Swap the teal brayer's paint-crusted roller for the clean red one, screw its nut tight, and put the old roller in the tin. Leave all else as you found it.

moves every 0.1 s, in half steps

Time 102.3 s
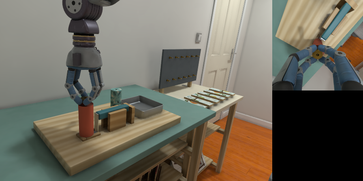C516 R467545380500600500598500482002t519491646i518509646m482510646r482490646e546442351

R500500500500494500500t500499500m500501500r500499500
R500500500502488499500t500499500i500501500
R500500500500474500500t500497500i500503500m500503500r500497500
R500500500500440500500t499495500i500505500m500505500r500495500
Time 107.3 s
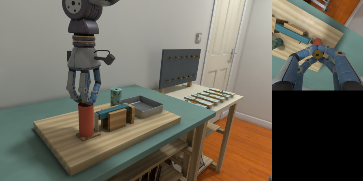C516 R467545380500600500460500408000t519492645i518508645m482508645r482492645e546442351

R500500500500614500500t499507497i500489495m500490496r500511495
R500500500500614500500m500489496
R500500500500616500500
R500500500500616500500
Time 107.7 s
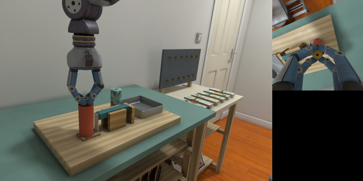C516 R467545380500600500405500469000t519492645i518507645m482508645r482492645e546442351

R500500500500614500500
R500500500500614500500
R500500500500614500500
R500500500500614500500
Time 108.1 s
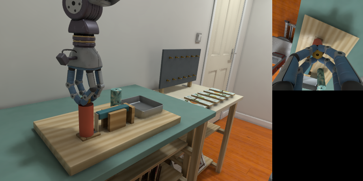C516 R467545380500600500413500549000t519492646i518507645m482508645r482492645e546442351

R500500500500616500500
R500500500500616500500
R500500500499614498500
R500500500499614498500
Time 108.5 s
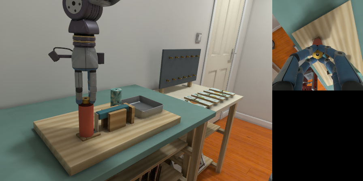C516 R467545380500600500478500598000t519492645i518507645m482508645r482492645e546442351

R500500500500614500500
R500500500502616499500
R500500500502616499500
R498500501500614500500
